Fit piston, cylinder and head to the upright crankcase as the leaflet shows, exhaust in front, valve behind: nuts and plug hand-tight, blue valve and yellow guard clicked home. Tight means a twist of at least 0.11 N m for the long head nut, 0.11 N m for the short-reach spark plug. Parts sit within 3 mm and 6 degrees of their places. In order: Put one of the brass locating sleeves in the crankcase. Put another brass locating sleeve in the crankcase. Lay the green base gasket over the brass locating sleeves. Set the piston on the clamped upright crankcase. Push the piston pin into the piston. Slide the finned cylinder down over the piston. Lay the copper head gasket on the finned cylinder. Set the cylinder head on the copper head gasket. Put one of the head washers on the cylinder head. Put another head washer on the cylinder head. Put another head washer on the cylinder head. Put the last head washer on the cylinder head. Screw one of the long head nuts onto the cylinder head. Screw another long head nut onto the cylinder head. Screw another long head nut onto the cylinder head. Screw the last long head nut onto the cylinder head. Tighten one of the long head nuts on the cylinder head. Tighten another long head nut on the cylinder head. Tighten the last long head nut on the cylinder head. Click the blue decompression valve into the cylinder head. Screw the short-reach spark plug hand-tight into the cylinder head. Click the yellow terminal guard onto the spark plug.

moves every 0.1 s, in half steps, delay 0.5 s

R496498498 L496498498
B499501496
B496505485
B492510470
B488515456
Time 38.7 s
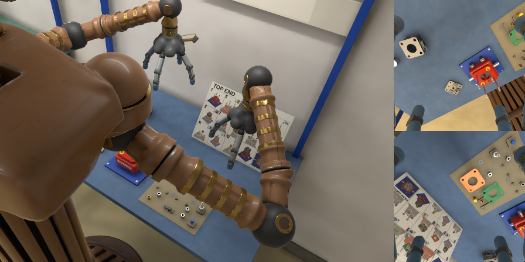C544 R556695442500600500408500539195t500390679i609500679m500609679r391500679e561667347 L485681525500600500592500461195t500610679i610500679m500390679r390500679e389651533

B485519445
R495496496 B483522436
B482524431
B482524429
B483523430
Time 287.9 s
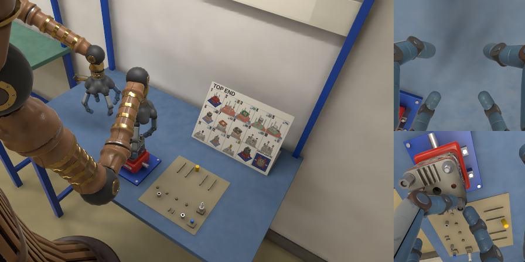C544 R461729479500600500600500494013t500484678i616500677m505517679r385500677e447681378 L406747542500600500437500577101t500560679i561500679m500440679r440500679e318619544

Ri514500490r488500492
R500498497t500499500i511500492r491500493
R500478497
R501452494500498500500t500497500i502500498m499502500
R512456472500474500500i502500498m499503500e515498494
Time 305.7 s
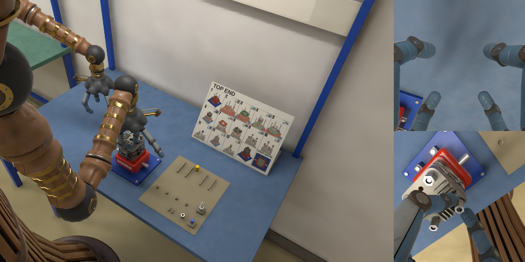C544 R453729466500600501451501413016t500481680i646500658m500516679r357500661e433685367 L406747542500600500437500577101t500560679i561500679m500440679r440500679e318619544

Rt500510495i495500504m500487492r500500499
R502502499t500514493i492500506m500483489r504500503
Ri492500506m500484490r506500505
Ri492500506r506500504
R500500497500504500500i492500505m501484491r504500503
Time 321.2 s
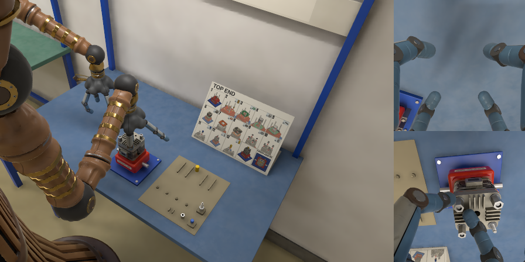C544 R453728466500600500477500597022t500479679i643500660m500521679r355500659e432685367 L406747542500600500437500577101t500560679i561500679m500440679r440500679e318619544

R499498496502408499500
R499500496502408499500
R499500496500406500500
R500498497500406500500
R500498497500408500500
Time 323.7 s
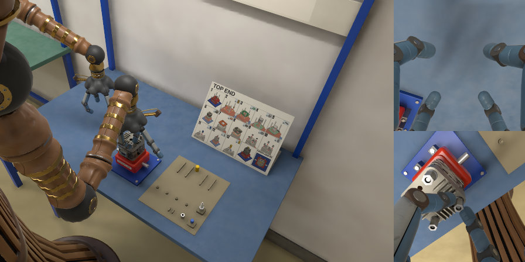C544 R453729466500600500451500413015t500479680i642500661m500513680r354500658e433685367 L406746542500600500437500577101t500560679i561500679m500440679r440500679e319619544

Ri495500504m500481488r508500506
Rt500511494i495500504m500480487r508500506
R502500499502504499500t500512494i497500502m500478486r508500506
R502500499502528499500t500513493i498500501m500477485r508500505
R502500499500554500500i498500501r508500505
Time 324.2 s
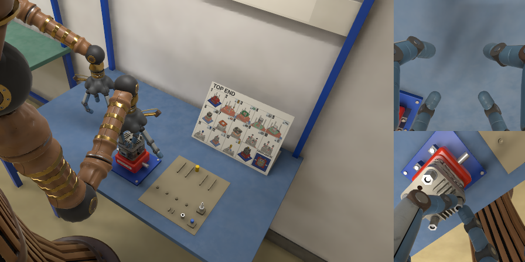C544 R453729466500600500451500413007t500483678i642500661m500510679r355500659e434685367 L406747542500600500437500577101t500560679i561500679m500440679r440500679e319619544

R502500499500576500500i499500500m499476484r508500505
R503500498500590500500r508500505
R503500498500596500500r509500505
R503500498502596499500
R503500498502596499500r506500503
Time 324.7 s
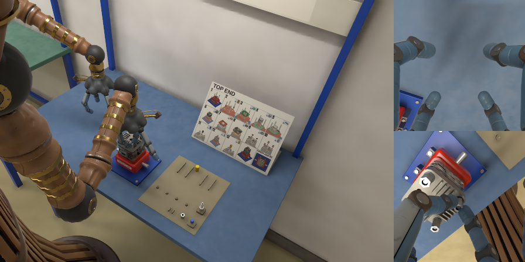C544 R453729466500600500444500417006t500484678i630500670m501510679r367500668e433685367 L406746542500600500437500577101t500560679i561500679m500440679r440500679e319619544

R503500498500596500500
R505500496500598500500
R505500496500598500500
R504500495500596500500i506500496r502500501
R504500495500596500500
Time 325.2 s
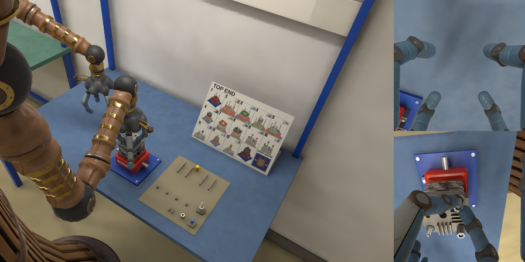C544 R452729466500600500400500494008t500484678i623500674m500511680r380500675e433685367 L406747542500600500437500577101t500560679i561500679m500440679r440500679e319619544

R503498493500596500500
R503500493500596500500
R503500493500596500500
R503500493500598500500
R500500493500598500500
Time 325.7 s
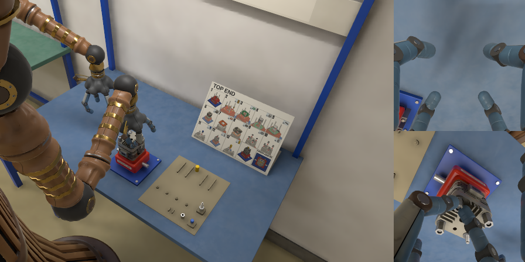C544 R452729467500600500434500575005t500486678i624500674m500510679r383500677e432685367 L406747542500600500437500577101t500560679i561500679m500440679r440500679e319619544

R500500493498596501500
R500500493500596503500
R498500494501596502500
R498500494500592500500
R498500494500586500500
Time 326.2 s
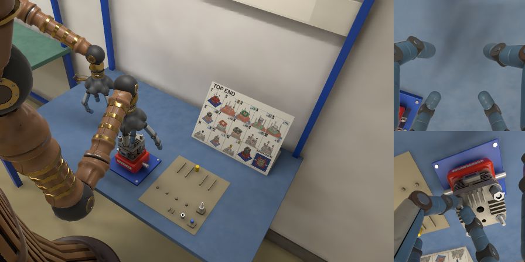C544 R453729467500600501511499599007t500485678i624500674m501512680r384500677e431685367 L406747542500600500437500577101t500560679i561500679m500440679r440500679e319619544

R496500495500576500500m496473483
R496500495501564502500
R498500497501542502500
R498500497498518501500
hold
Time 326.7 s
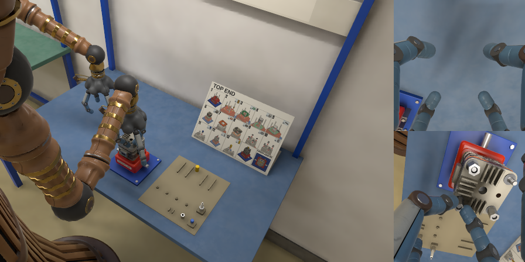C544 R453729466501600500589499546008t500484678i624500674m503512680r384500677e431685367 L406747542500600500437500577101t500560679i561500679m500440679r440500679e319619544

Rt501513493m493474483
Rt501512493m496475483
Rt500506497i502500499m496487493
Rt500500499i501500500m501500500
Rt500499500m500501500
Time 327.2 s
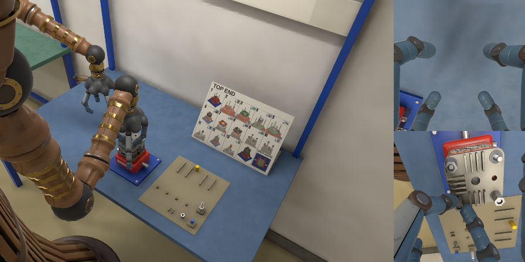C544 R453729466500600500600500507008t500484678i624500674m504512680r384500677e431685367 L406747542500600500437500577101t500560679i561500679m500440679r440500679e319619544

Rt500498500m500501500
Rt500497500i499500501m499502499
Rt500494500i508500495m498508499r489500494
Rt500493501i512500492m497507499r483500491
Rt500495501i512500492r477500486
Rt500498501i507500495m498502500r484500489
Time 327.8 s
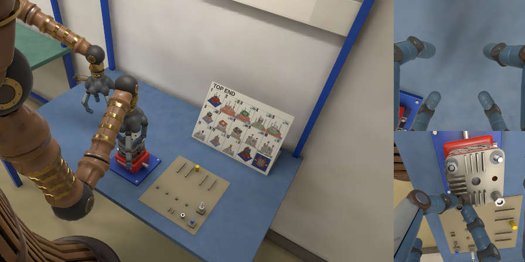C544 R453729466500600500600500507011t500483678i625500674m504513681r384500677e431685368 L406747542500600500437500577101t500560679i561500679m500440679r440500679e318619544

Rt500502501i510500492r489500491
Rr492500493
Rt500502500
Ri504500496r496500497
hold
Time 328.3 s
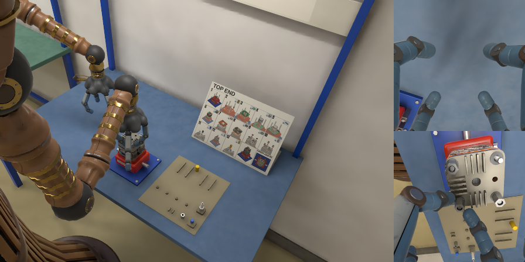C544 R453729466500600500600500507024t500477679i635500667m501521679r365500667e431685368 L406747542500600500437500577101t500560679i561500679m500440679r440500679e318619544

Ri503500497
Ri505500496
Ri503500497
Ri503500497
Ri501500499
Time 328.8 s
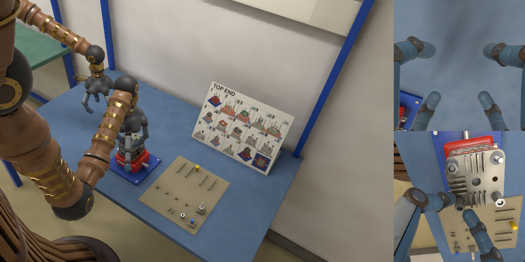C544 R453729466500600500600500507022t500479679i644500660m501521679r355500658e431685368 L406747542500600500437500577101t500560679i561500679m500440679r440500679e319619544

hold
hold
hold
hold
hold
hold
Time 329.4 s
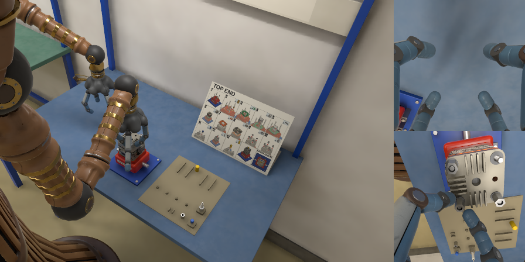C544 R453729466500600500600500507022t500478679i646500657m501521679r354500658e431685368 L406747542500600500437500577101t500560679i561500679m500440679r440500679e319619544

hold
hold
hold
hold
hold
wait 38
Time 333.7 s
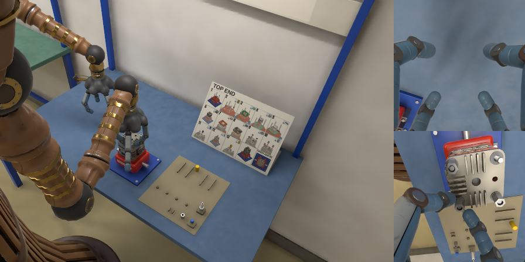C544 R453729466500600500600500507022t500478679i646500657m501521679r354500658e431685368 L406747542500600500437500577101t500560679i561500679m500440679r440500679e319619544

R499472496
R506448491502496499500t500498500m499502500
R531460468502478499500
R559488442500460500500m500502500
R571510428498452501500
R575522423498450501500
R575526423499450498500
R575526426499450498500
R575526426499450498500
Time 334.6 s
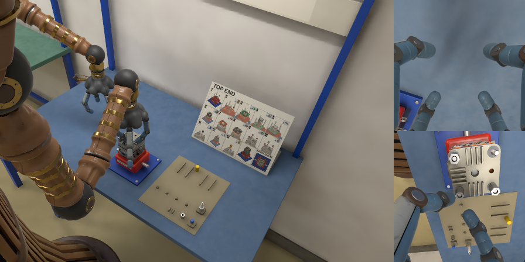C544 R456722464501600501599499514025t500477679i646500657m500522679r354500658e431685367 L406747542500600500437500577101t500560679i561500679m500440679r440500679e319619544

R576528425499450498500
R576528425499450498500
R576528425499450498500
R576528425500450497500
R573530427500450497500
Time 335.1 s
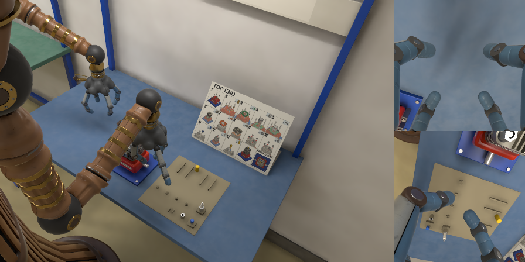C544 R476727444499600501581500558026t500477679i646500657m500523679r354500658e425686358 L406746542500600500437500577101t500560679i561500679m500440679r440500679e318619544

R563542437499456498500
R552554450498466497500
R534560465499478496500
R519560479500488497500
R509562489499494498500
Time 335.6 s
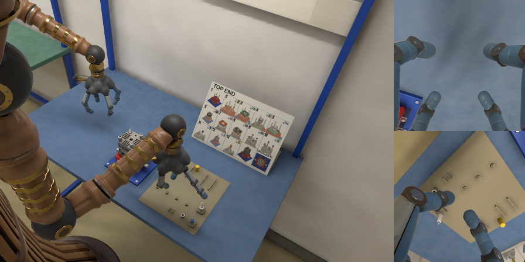C544 R495734426499600501549500587026t500476679i646500657m500523679r354500658e423686354 L406747542500600500437500577101t500560679i561500679m500440679r440500679e318619544

R504562495
R499556498
R499546498502500499500
R499526498
hold
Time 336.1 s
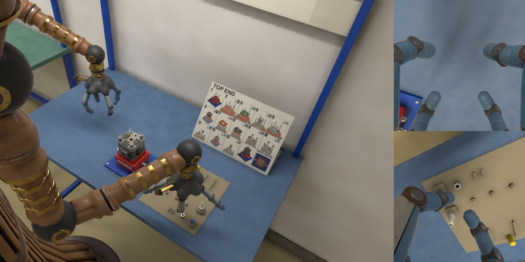C544 R509749412500600501517500599026t500476679i646500657m500523679r354500658e424686353 L406747542500600500437500577101t500560679i561500679m500440679r440500679e318619544

hold
hold
hold
R500514497500504500500
R499528496500506500500
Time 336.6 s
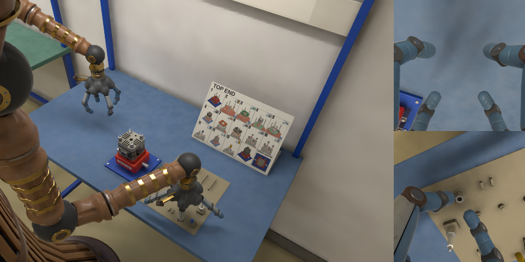C544 R510763412500600500515500599026t500476679i646500657m500523679r354500658e424686353 L406747542500600500437500577101t500560679i561500679m500440679r440500679e318619544

R499532496
R500526497
R499514498
hold
hold
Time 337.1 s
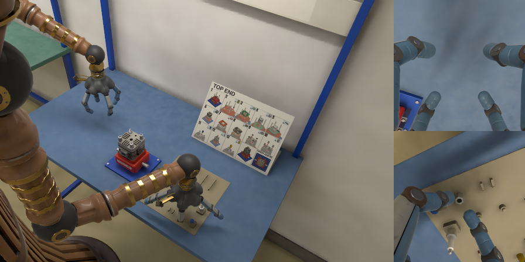C544 R510765412500600500517500598026t500476679i646500657m500523679r354500658e424686353 L406747542500600500437500577101t500560679i561500679m500440679r440500679e318619544

Rt500504500m500496500
Rt500506500m500494500
Rt500506500
Rt500506499m500494499
Rt500506499m500494499
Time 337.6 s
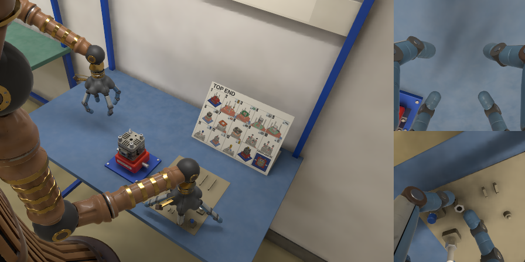C544 R510770412500600500518500598026t500476679i646500657m500523679r354500658e424686353 L406747542500600500437500577101t500560679i561500679m500440679r440500679e318619544

Rt500505500m500494500
Rt500502499m500496498
Rt500505496i495500504m500491494r503500502
Rt500509493i493500506m500486490r507500506
R500500497t500510494i492500506m500486491r508500506
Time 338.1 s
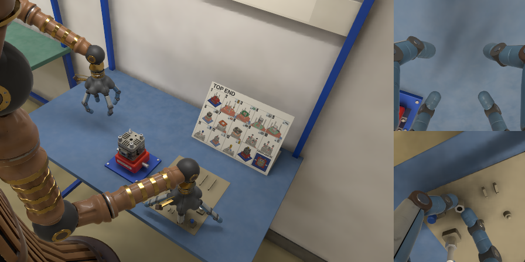C544 R510769412500600500518500598014t500483679i646500657m500517679r354500658e424686353 L406747542500600500437500577101t500560679i561500679m500440679r440500679e318619544

Ri492500506r508500506
Ri492500506r508500506
Ri492500505r508500505
Ri492500505r508500505
Ri492500505r508500505
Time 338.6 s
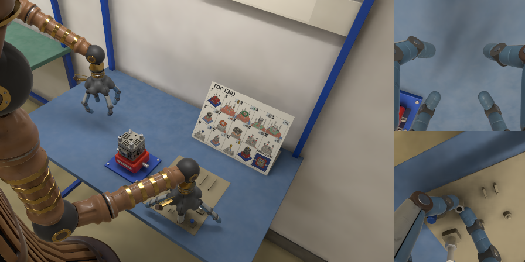C544 R510770412500600500518500598009t500485678i641500661m500514678r358500661e424686353 L406747542500600500437500577101t500560679i561500679m500440679r440500679e318619544

R500496497i492500505r508500505
R500478497i491500505r509500505
R497458500500498500500i491500504m500487493r508500504
R483444515500482500500
R469438532500464500500i495500502r505500502
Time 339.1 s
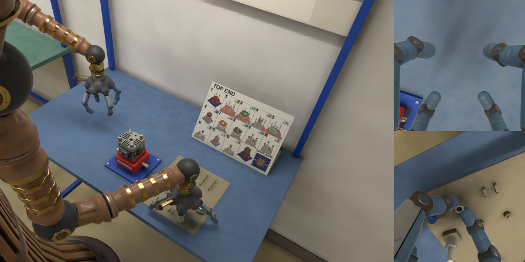C544 R510770412500600500518500598009t500486678i630500669m500514678r370500669e424686353 L406747542500600500437500577101t500560679i561500679m500440679r440500679e318619544

R456444552500446500500
R444454566498430501500
R440460571498424501500
R440458571500426500500
R440458571501426502500
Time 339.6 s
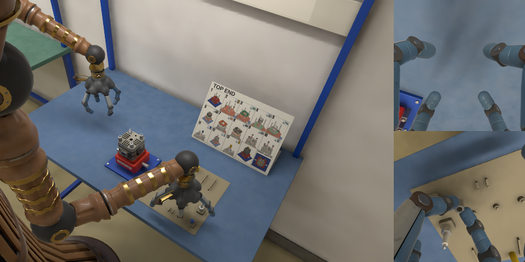C544 R508760415501600500509500600009t500486678i617500676m500514678r382500676e423686353 L406747542500600500437500577101t500560679i561500679m500440679r440500679e318619544

R440458571501426502500
R439460569501426502500
R439458569500426500500
R440456571500426500500
R440458571501426502500
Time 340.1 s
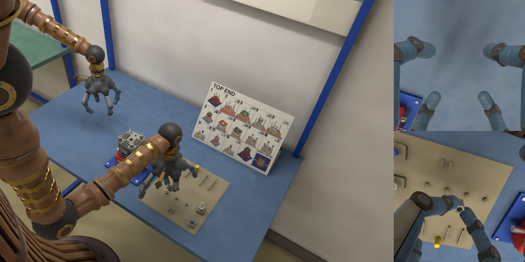C544 R492747433501600500445501584009t500486678i615500677m500514678r384500677e423686354 L406747542500600500437500577101t500560679i561500679m500440679r440500679e318619544

R440458571501426502500
R440458571501426502500e540492548
R442458570500428500500
R442458567500428500500
R439458569501426502500
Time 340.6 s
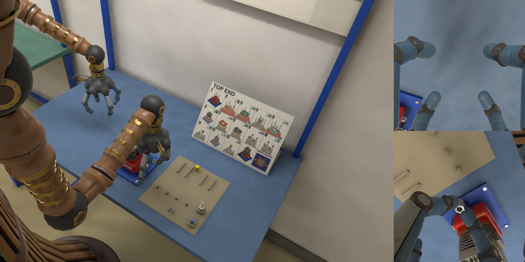C544 R476736454501600500404501527009t500486678i615500677m500514678r384500677e428686361 L406747542500600500437500577101t500560679i561500679m500440679r440500679e319619544

R441460568501428502500
R446470562501434502500
R454486553501444502500
R472510530501466502500
R490528507501488502500
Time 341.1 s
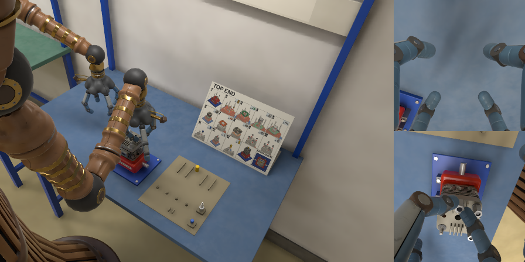C544 R461726472501600500407501463009t500486678i615500677m500514678r384500677e438683374 L406747542500600500437500577101t500560679i561500679m500440679r440500679e318619544

R500522497
hold
hold
R500500497
hold
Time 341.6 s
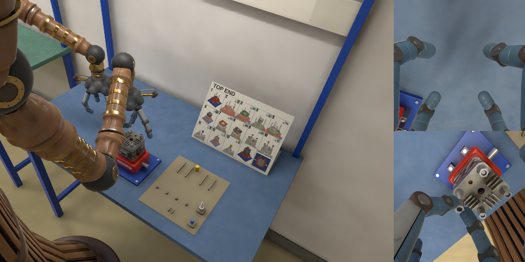C544 R448722488501600499441500419009t500486678i615500677m500514678r384500677e445679387 L406747542500600500437500577101t500560679i561500679m500440679r440500679e318619544

hold
hold
R500498497
R500500497
R500502497
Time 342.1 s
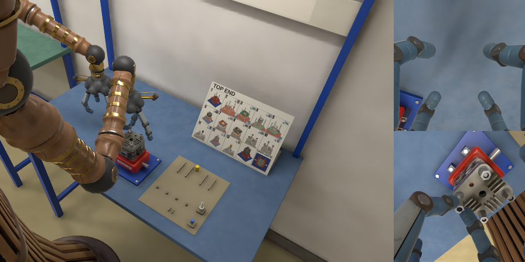C544 R448724488500600500441500419009t500486678i615500677m500514678r384500677e444679386 L406747542500600500437500577101t500560679i561500679m500440679r440500679e318619544

R500506497
R500508497
R499508496
R499498496
hold
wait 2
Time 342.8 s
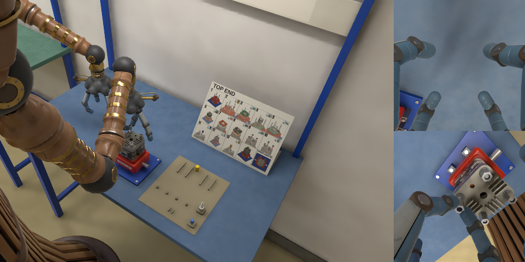C544 R448725488500600500441500419009t500486678i615500677m500514678r384500677e444679386 L406747542500600500437500577101t500560679i561500679m500440679r440500679e318619544

hold
hold
hold
R499500496
R499504496
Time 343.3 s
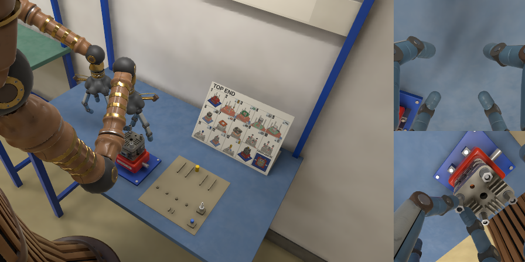C544 R448725488500600500441500419009t500486678i615500677m500514678r384500677e444679386 L406747542500600500437500577101t500560679i561500679m500440679r440500679e318619544

R499504498
R499504498
R500504497
R500506497
R500504497
R500504497
R500504497
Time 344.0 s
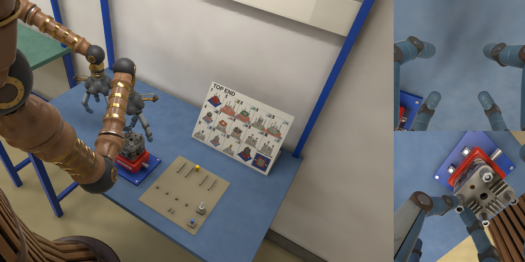C544 R448726488500600500441500419009t500486678i615500677m500514678r384500677e444679386 L406747542500600500437500577101t500560679i561500679m500440679r440500679e318619544

R500504497
R500506497
R500506497
R500504497
R500506497
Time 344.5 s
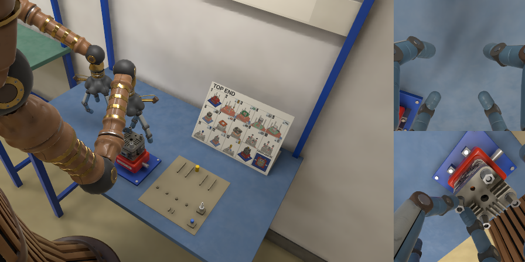C544 R448728488500600500441500419009t500486678i615500677m500514678r384500677e444679386 L406747542500600500437500577101t500560679i561500679m500440679r440500679e318619544

hold
R500502497
R502500496
hold
R498500497
R498498497
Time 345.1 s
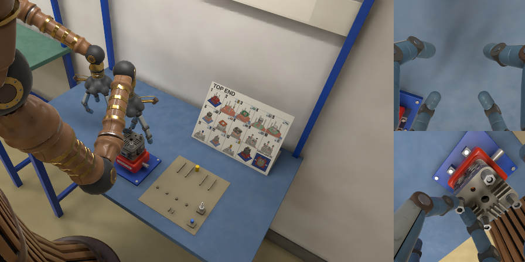C544 R448729488500600500441500419008t500486678i615500677m500514678r384500677e444679385 L406746542500600500437500577101t500560679i561500679m500440679r440500679e319619544

R499500498
R502498499m499485492
hold
R500500500
R500502500
R500504500
R500504497
R500506497
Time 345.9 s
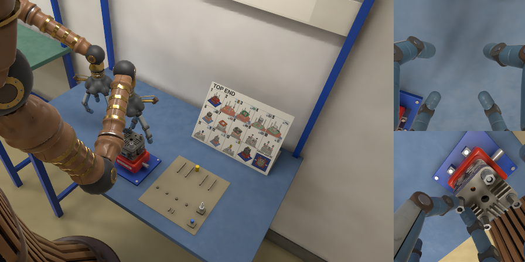C544 R448729488500600500441500419009t500486678i615500677m500515679r384500677e444679386 L406747542500600500437500577101t500560679i561500679m500440679r440500679e319619544

hold
R499506496
hold
hold
R499504496498500501500
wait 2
R500506497
R500504497
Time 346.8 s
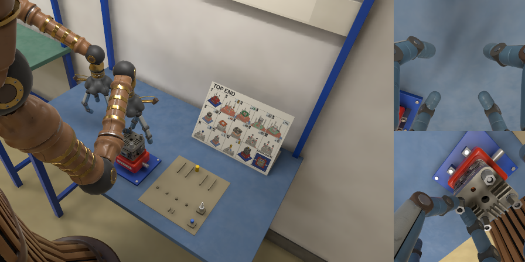C544 R448729488500600500441500419008t500487678i615500677m500515679r384500677e444679385 L406747542500600500437500577101t500560679i561500679m500440679r440500679e319619544

R502500496
R501502494
R499504496
R499504496
R499506496
hold
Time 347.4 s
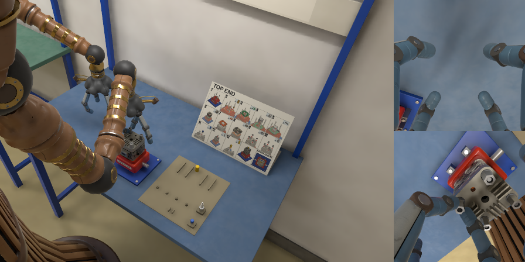C544 R448729488500600500441500419008t500487678i615500677m500515679r384500677e444679386 L406746542500600500437500577101t500560679i561500679m500440679r440500679e318619544

R501504494
R503502493
hold
R500502493t500508496m501485491
R499500491
R500500493
R498498494
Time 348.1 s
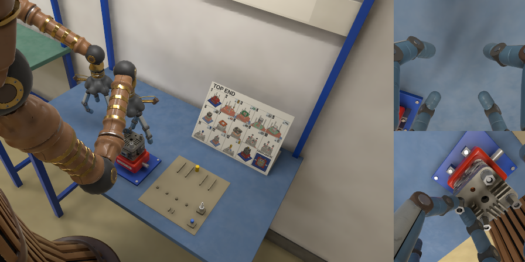C544 R448729488500600500441500419008t500486678i615500677m499514679r384500677e444679386 L406747542500600500437500577101t500560679i561500679m500440679r440500679e318619544

hold
R498502494
R498504494
R499506496
R499508496
R496506495
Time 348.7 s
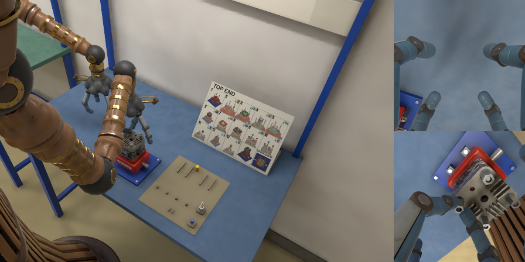C544 R448729488500600500441500419009t500485679i615500677m499514678r384500677e444680385 L406747542500600500437500577101t500560679i561500679m500440679r440500679e318619544

R496504495
R498502497m502487493
hold
R498504497
R499506496
R499506496
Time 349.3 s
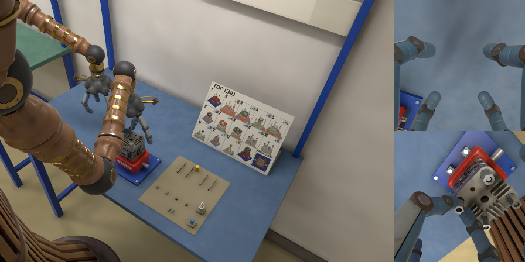C544 R448729488500600500441500420008t500485679i615500677m500513678r384500677e444679385 L406747542500600500437500577101t500560679i561500679m500440679r440500679e318619544

hold
R496504498
R499502498
Rt500510495m499487493
R500504497
R499506496
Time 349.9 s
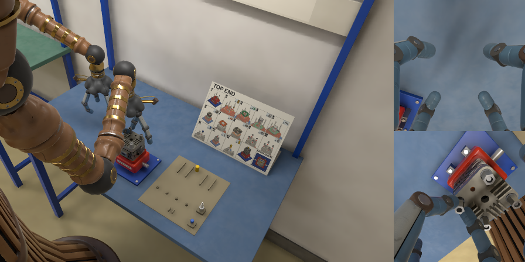C544 R448729488500600500441500420008t500486678i615500677m501514678r384500677e444679385 L406746542500600500437500577101t500560679i561500679m500440679r440500679e318619544

R499506496
R499506498
R500504500
R500502497
R499504496
hold
